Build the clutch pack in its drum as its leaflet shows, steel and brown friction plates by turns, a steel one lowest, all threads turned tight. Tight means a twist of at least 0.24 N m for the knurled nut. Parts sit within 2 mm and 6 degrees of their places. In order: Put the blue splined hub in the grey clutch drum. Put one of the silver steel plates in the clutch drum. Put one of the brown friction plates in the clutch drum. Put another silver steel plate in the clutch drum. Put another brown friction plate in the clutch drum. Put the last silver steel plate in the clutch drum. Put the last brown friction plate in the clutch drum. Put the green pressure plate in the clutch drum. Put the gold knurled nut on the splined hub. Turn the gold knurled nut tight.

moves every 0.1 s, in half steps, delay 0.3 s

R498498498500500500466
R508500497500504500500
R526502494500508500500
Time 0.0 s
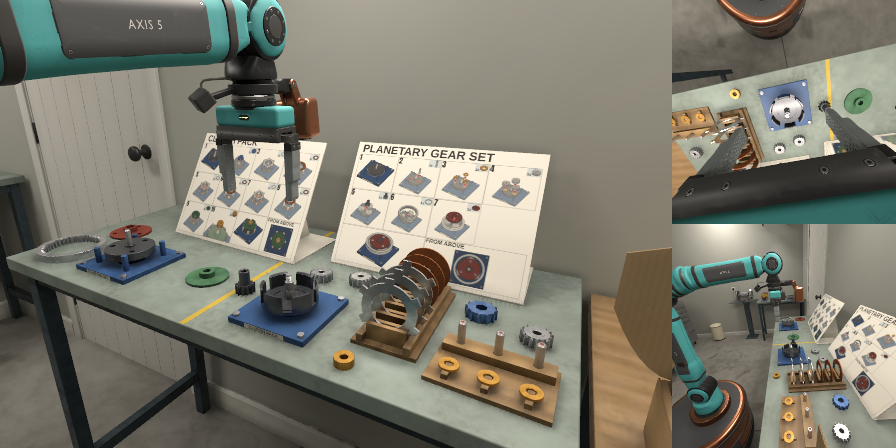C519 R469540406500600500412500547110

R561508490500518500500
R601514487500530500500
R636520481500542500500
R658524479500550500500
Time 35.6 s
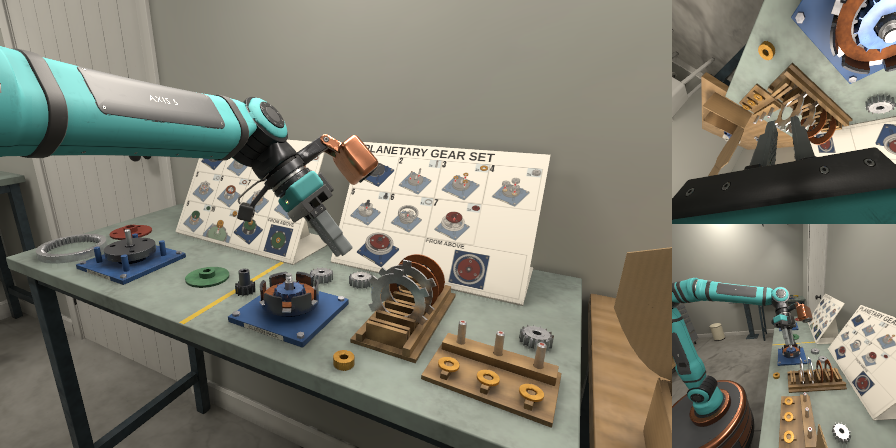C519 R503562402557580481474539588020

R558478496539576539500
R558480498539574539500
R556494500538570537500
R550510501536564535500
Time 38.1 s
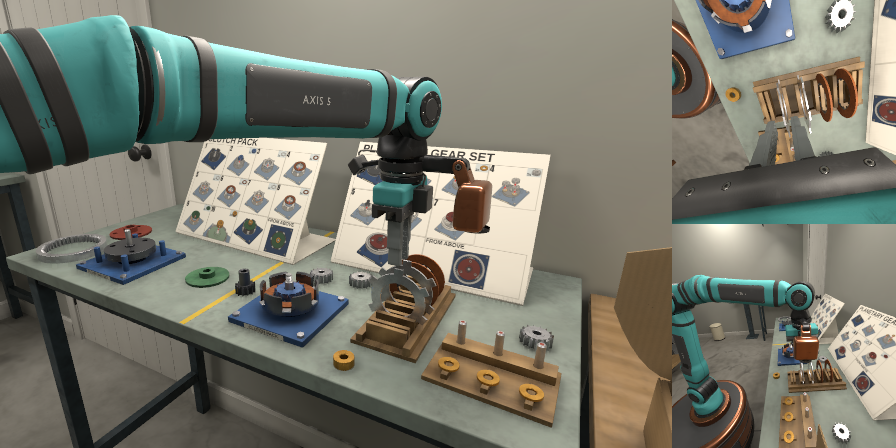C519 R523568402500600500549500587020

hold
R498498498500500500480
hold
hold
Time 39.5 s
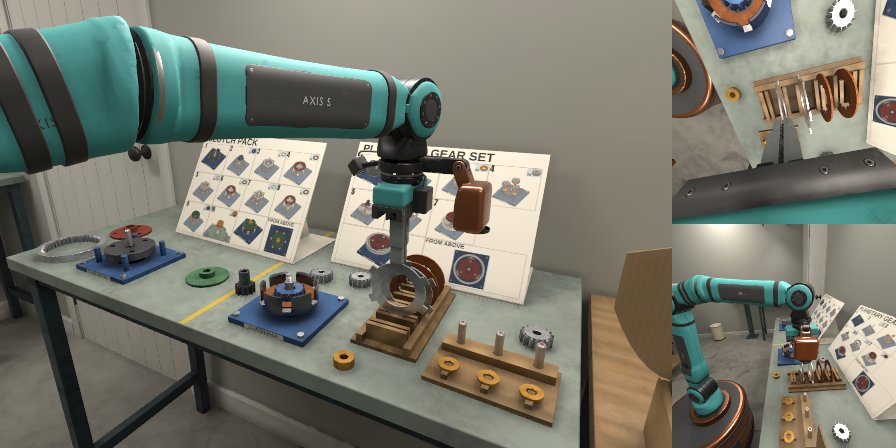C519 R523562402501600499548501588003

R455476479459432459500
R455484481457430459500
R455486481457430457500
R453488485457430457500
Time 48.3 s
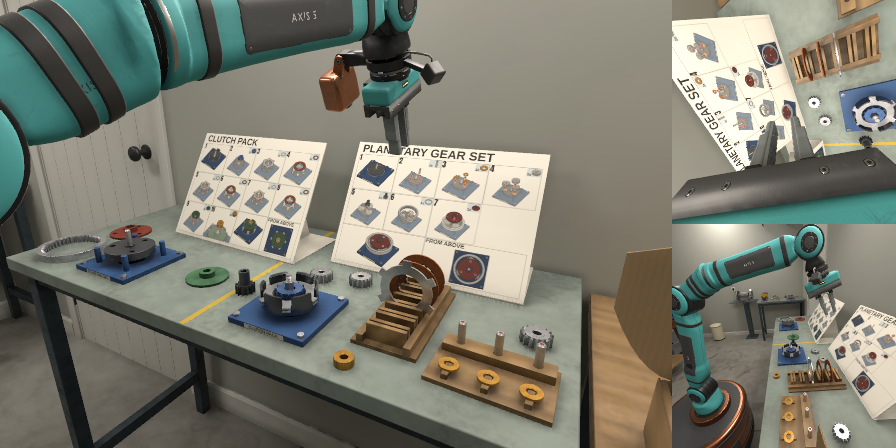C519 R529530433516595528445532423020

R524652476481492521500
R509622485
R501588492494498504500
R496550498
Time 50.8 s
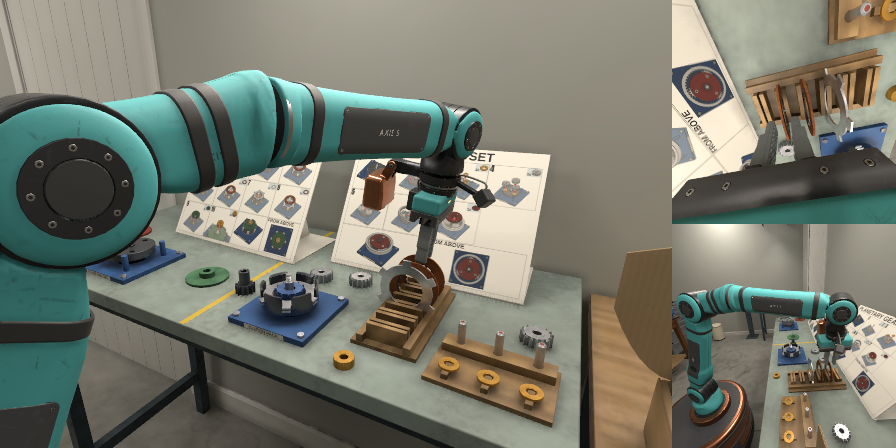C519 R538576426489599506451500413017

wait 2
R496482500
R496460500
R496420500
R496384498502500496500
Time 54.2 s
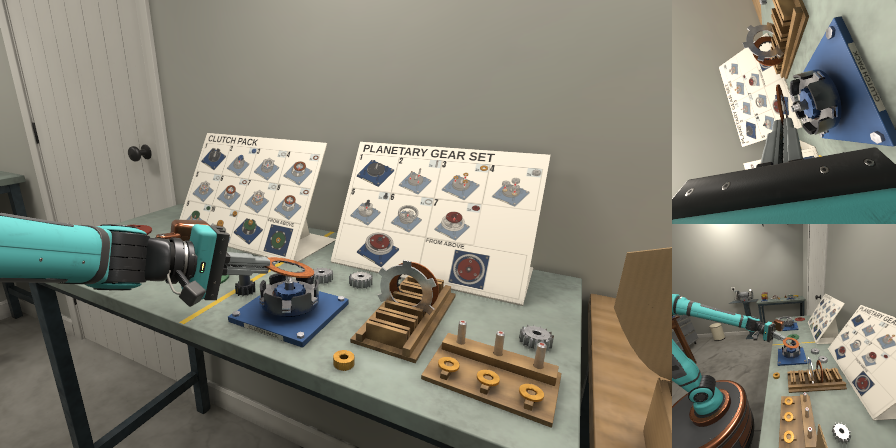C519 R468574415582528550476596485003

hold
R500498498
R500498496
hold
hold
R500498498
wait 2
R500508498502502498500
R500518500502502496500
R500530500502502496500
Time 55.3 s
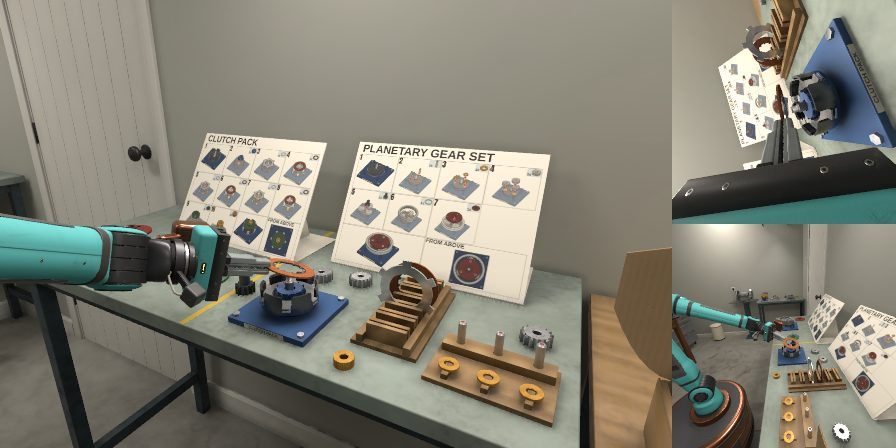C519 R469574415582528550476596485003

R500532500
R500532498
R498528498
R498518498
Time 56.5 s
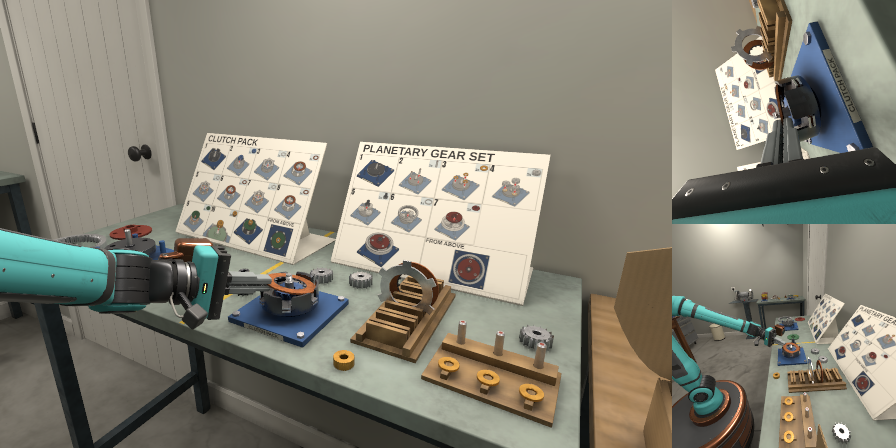C519 R469582415583526549477596487009

hold
R494498496
R488498493
R483498489
R479498489
R481500491
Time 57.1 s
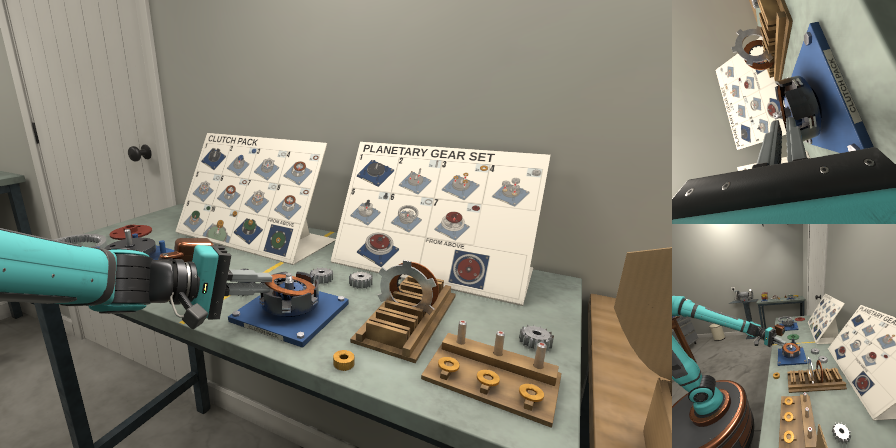C519 R469582414583526549478596487009

hold
hold
hold
hold
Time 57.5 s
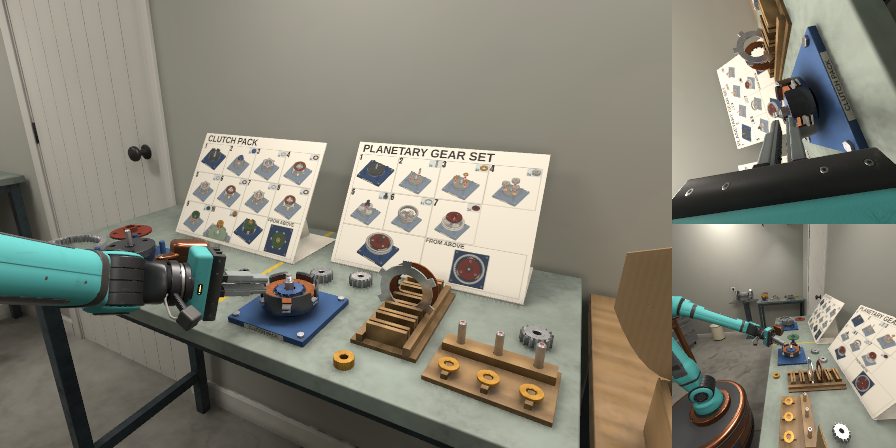C519 R467582413583526549478597487008

R484484493500500502512
R483466489502502504500
R497442488509514511500
R521428485517528517500
R551442487526546528500
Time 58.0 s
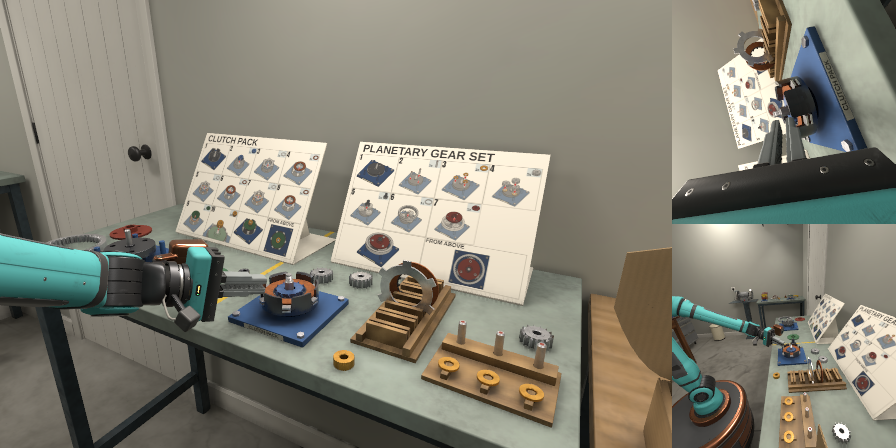C519 R466582413584525548478597487009

R569466487534560534500
R577488485539570539500
R579498483541574539500
R577502483541574539500
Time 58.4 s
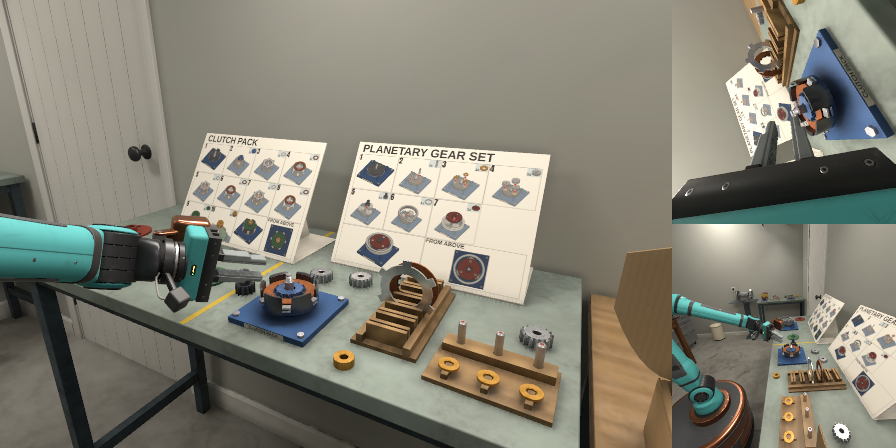C519 R468572411587529540469595497020

R577502483541574539500
R575498483541574541500
R575496485541576541500
R575492487541576541500
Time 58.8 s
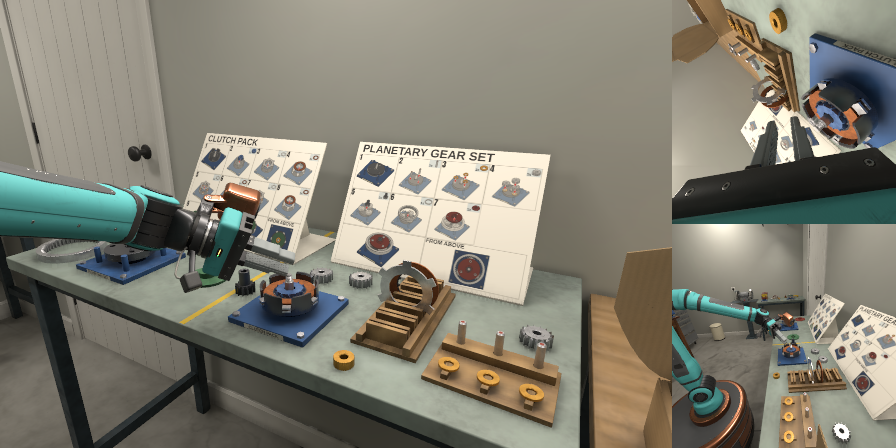C519 R482571409588545511454581536020

R573488491541574539500
R573484493541574539500
R573480495541574539500
R572474497541574541500
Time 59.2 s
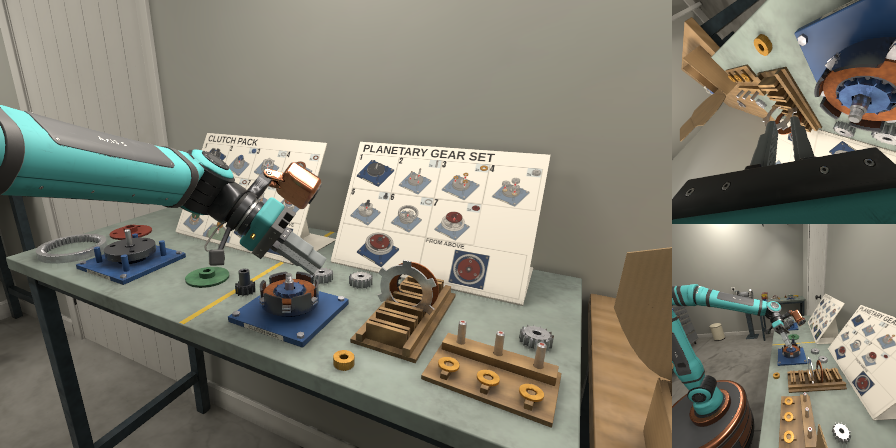C519 R494571407575565489460559570020

R572468499541574541500
R572464501541572541500
R574458503541572539500
R574454505541572539500
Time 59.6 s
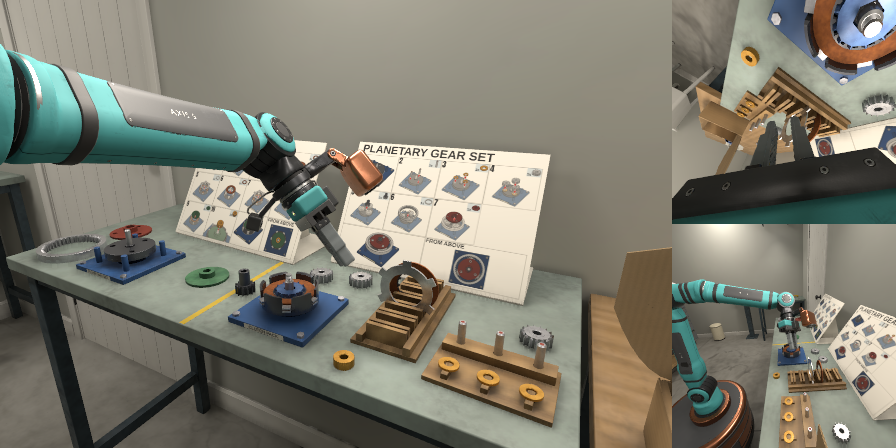C519 R506568407551584479483533593020

R574454509539572539500
R572468509539570539500
R565488511536564535500
R548512507526546526500
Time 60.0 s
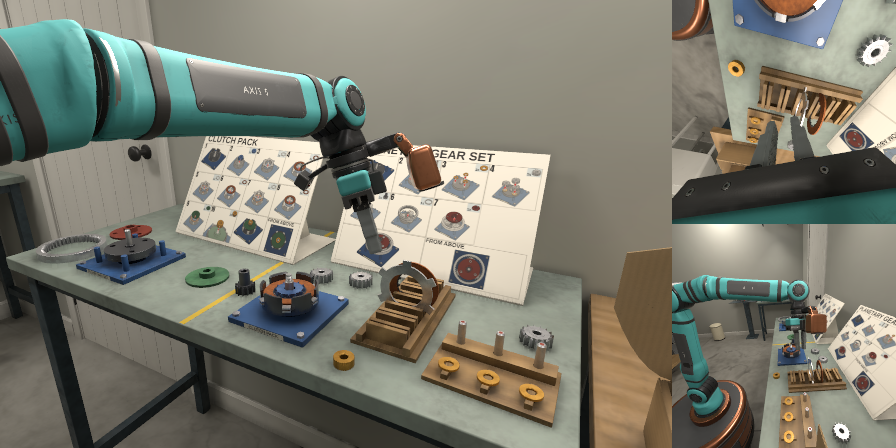C519 R517562408523596485517511598020

R526528504
R508528501
R500520500
hold
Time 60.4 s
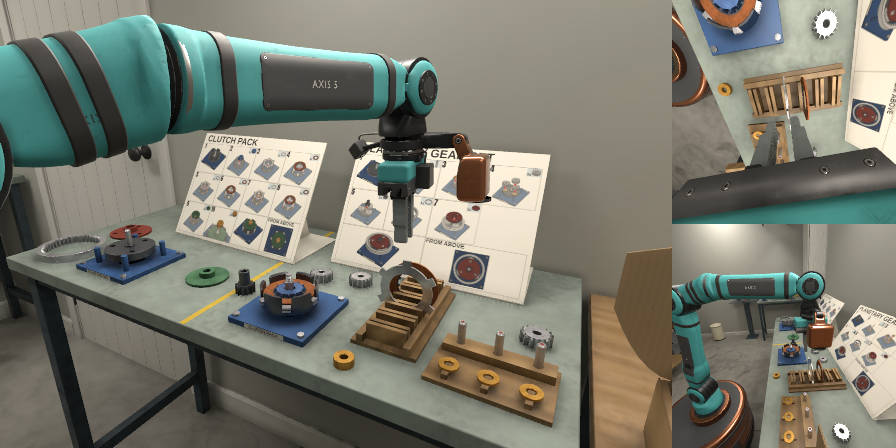C519 R527560410503600498545501589020

hold
hold
hold
hold
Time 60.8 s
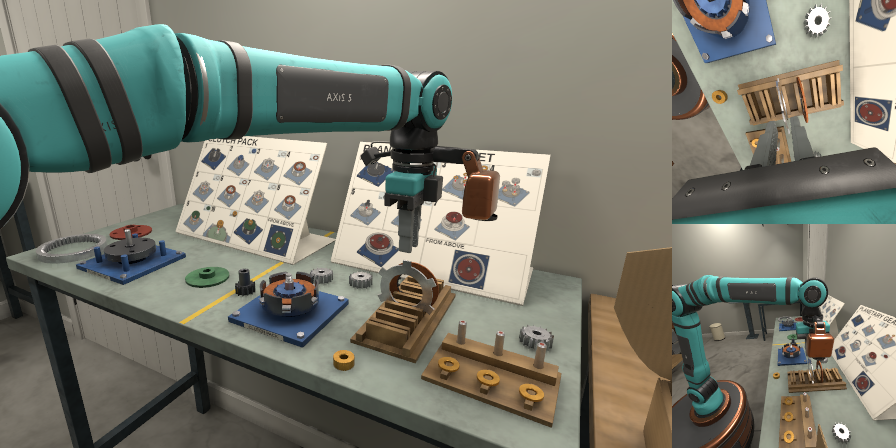C519 R528565410500600500549500587020

hold
R496496500
R494496500
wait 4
R498512498
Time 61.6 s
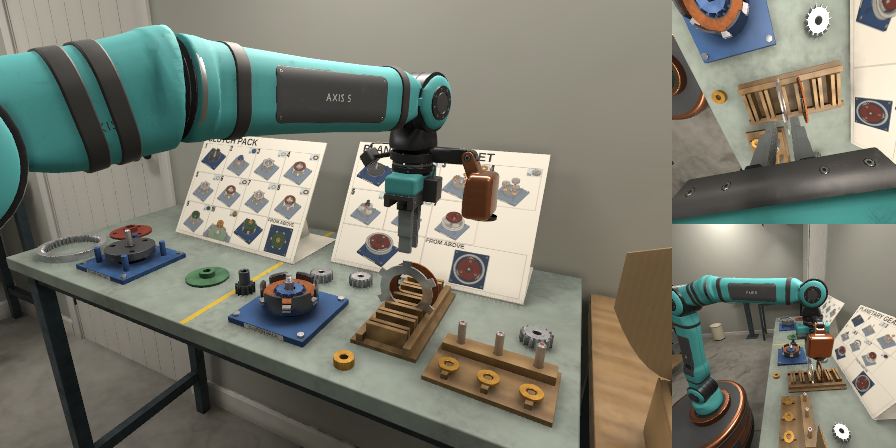C519 R528565410500600500549500587020

R496526498
R496536498
R496536500
R498526500
hold
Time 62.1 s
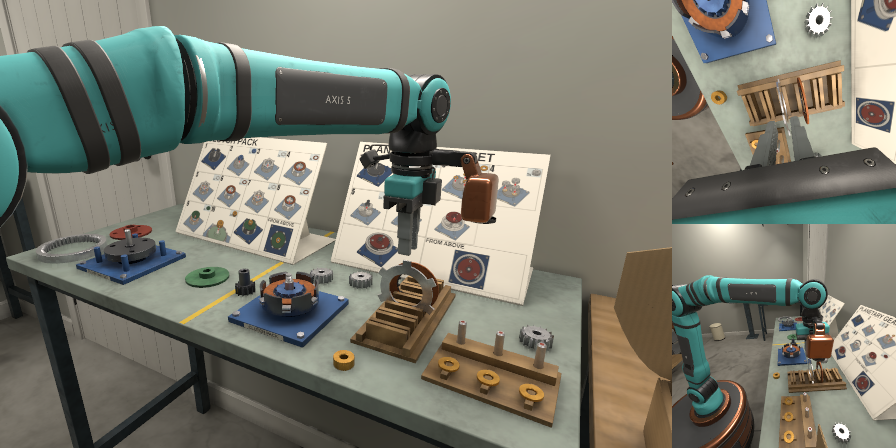C519 R528567410500600500549500587020

hold
R498500500500500500481
hold
hold
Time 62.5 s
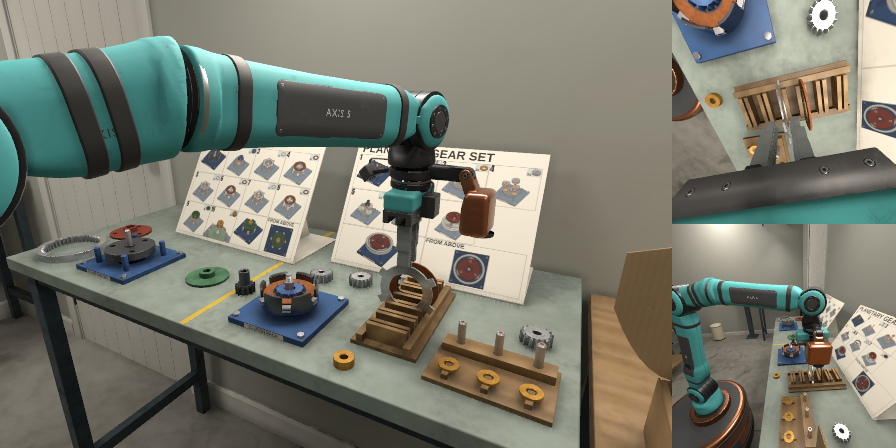C519 R528571410500600500549500587020

hold
hold
hold
R496480498
R496460498
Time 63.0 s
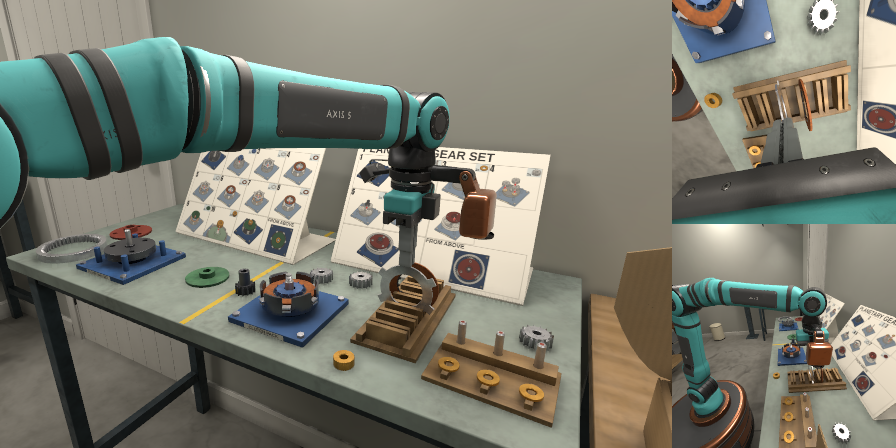C519 R528572410500600500549500587003

R496420498498498498500
R490392497496494496500
R474398496485476485500
R454430495474456474500
R438470494464442465500
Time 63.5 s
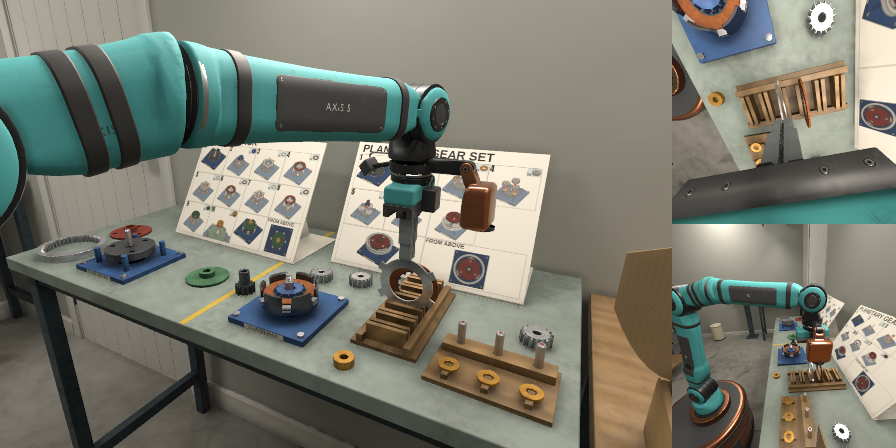C519 R528567410500600500549500587003

R432498491459434461500
R432512493459432459500
R432516495459430459500
R432516495459430459500
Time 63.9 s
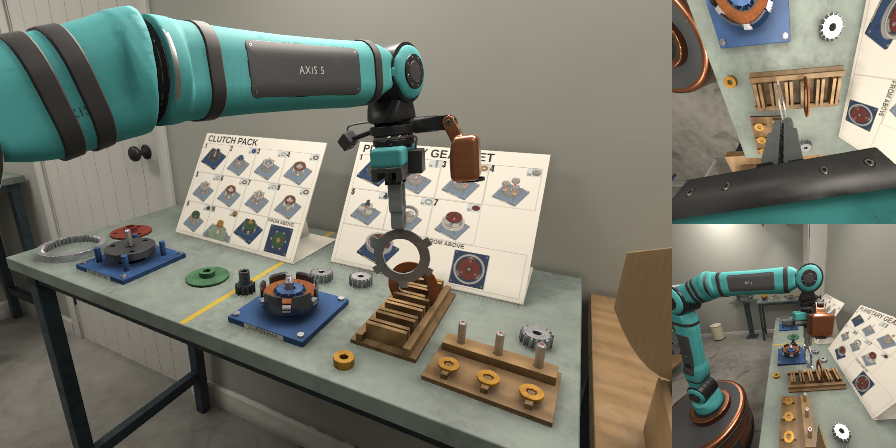C519 R522555409512599490532506595003

R432516497459432459500
R432516499459432459500
R432516501459432459500
R432516503459430459500
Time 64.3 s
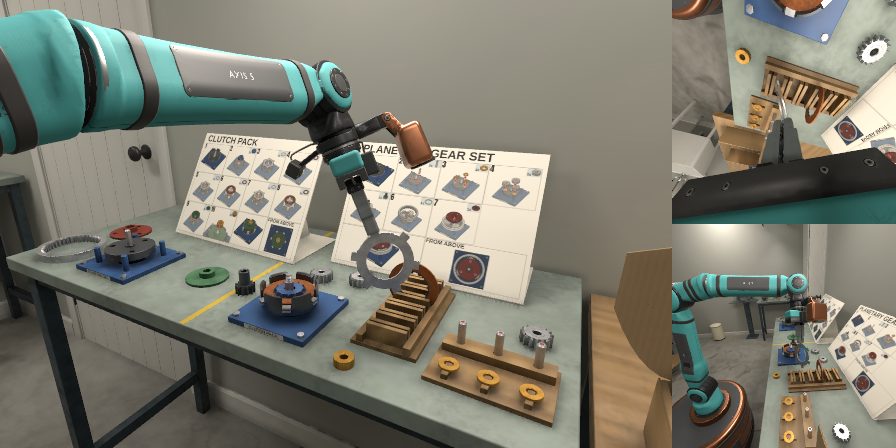C519 R511558408544587478495527596003

R432516503459430459500
R429516505459430459500
R429516505457432459500
R427516507457432459500
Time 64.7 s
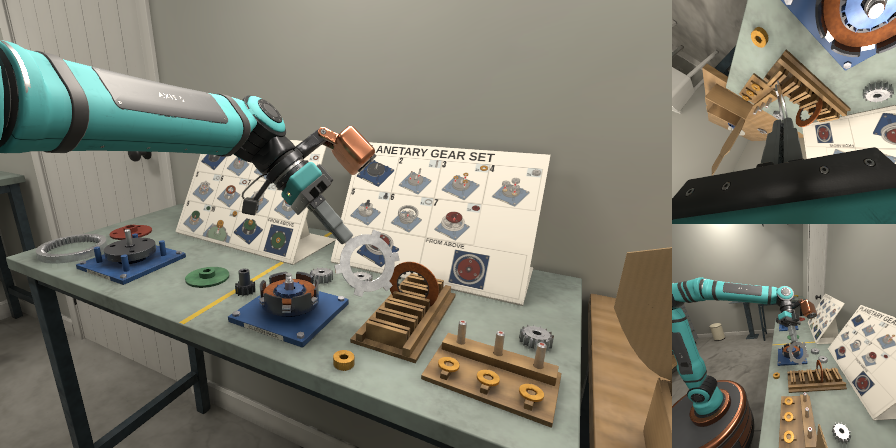C519 R502560408568571481473549583003

R425516509459432459500
R423516511459432461500
R423516511459430461500
R421518511459430461500
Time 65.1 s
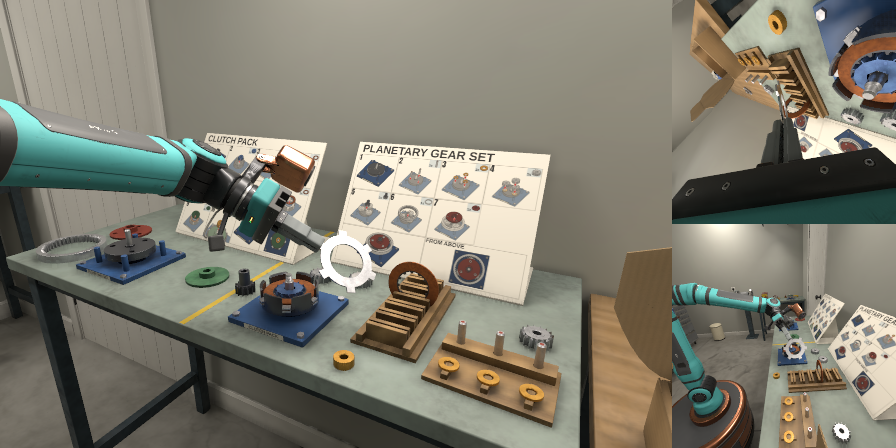C519 R489563409588547499460576551003

R421522511459432459500
R423532511461436461500
R429544509464442465500
R449548507476458476500
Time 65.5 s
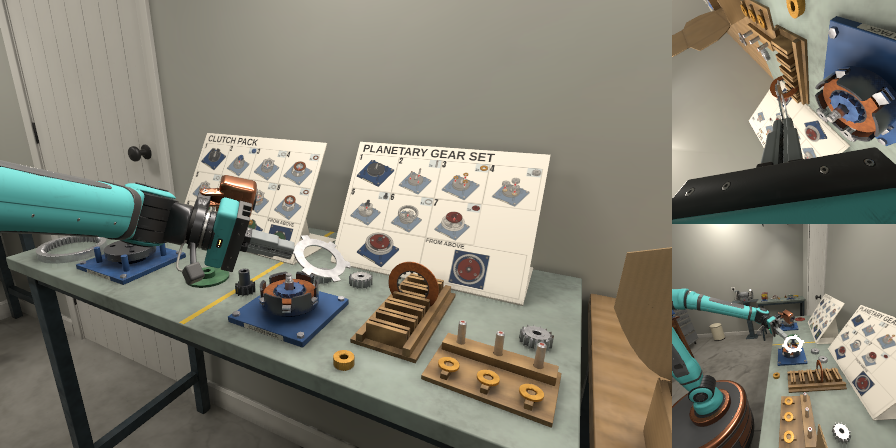C519 R477566411592529526466592517003

R472544502487476487500
R490534501
R498520500
R500510498
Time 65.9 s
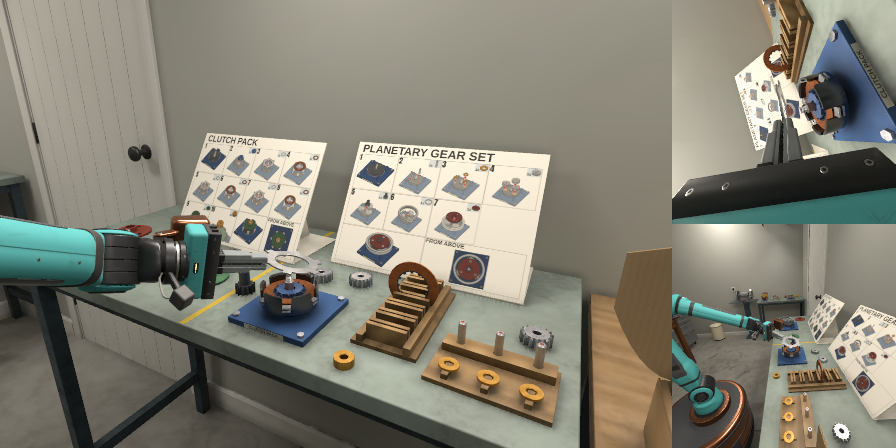C519 R466573413586519548482598492003

hold
hold
hold
hold
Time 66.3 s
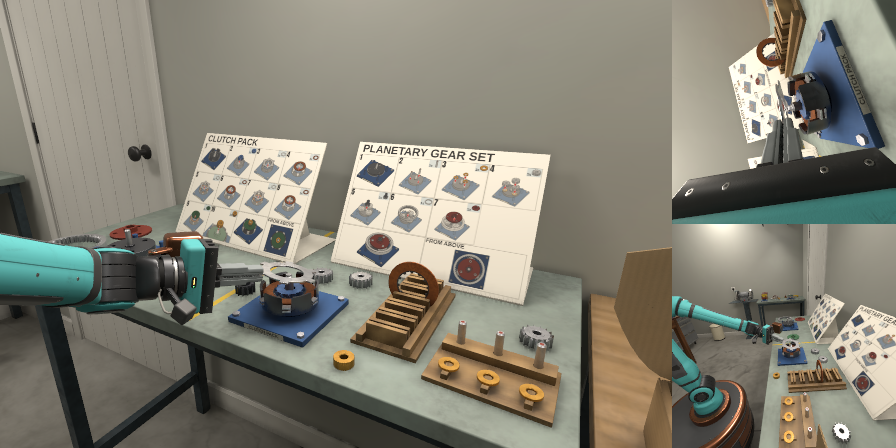C519 R466577413585519550483598490003

hold
hold
R500496498
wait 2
R500508496500500496500
R500518496502500496500
R500528496502500496500
R500532496
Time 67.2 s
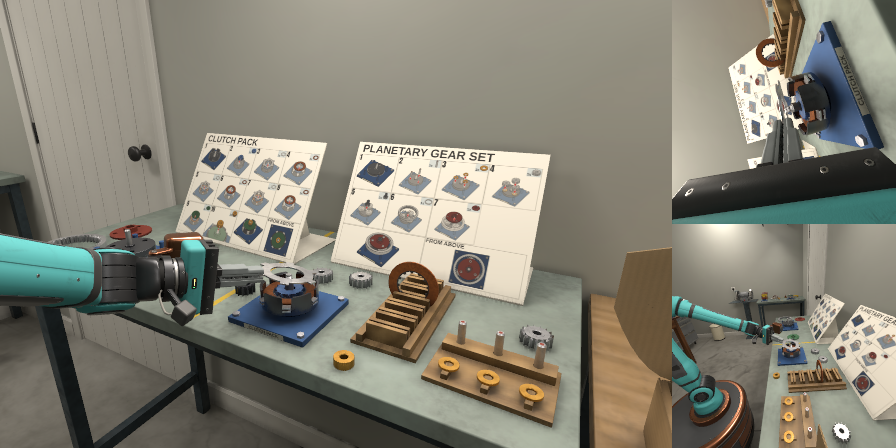C519 R466577413585519550483598490003

R500532496
R500528496
R500520498
hold
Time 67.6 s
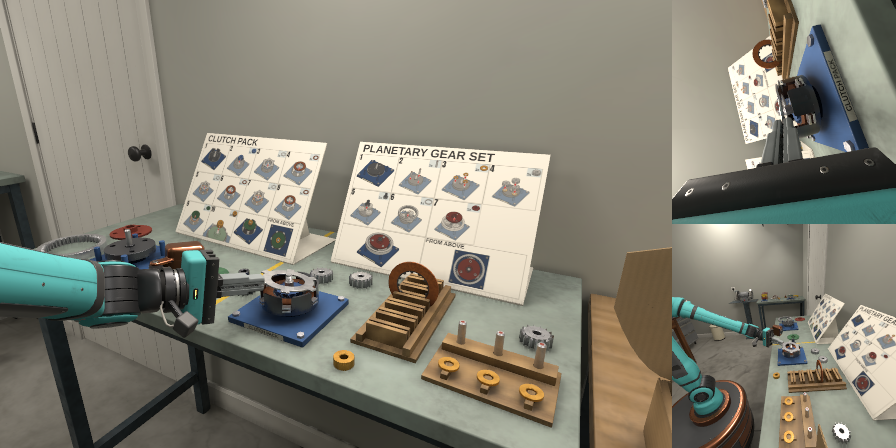C519 R466582412585517550485599491003

hold
hold
R500504500498500502520
hold
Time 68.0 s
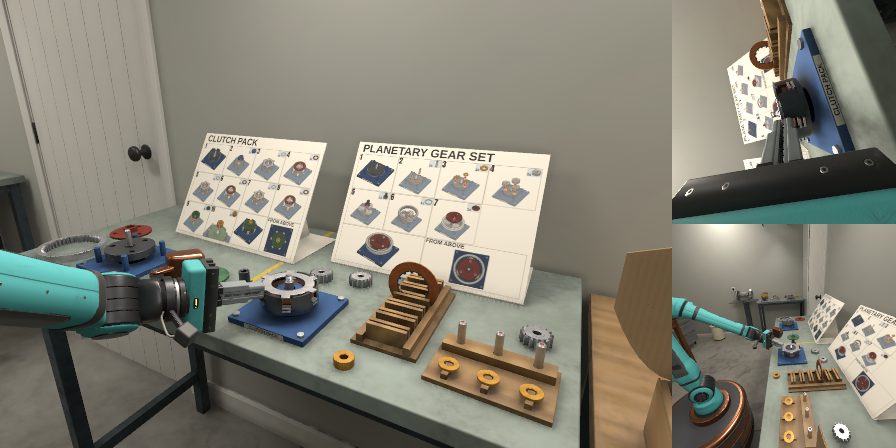C519 R466584412585516550486599492003

R500506500
hold
hold
R494502496
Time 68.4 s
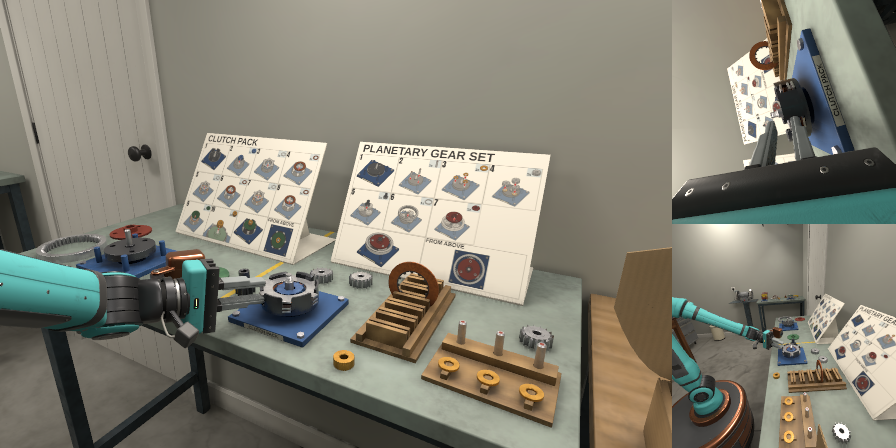C519 R466584412585516550486599491021

R488502493
R483502489
R479504487
R479504489
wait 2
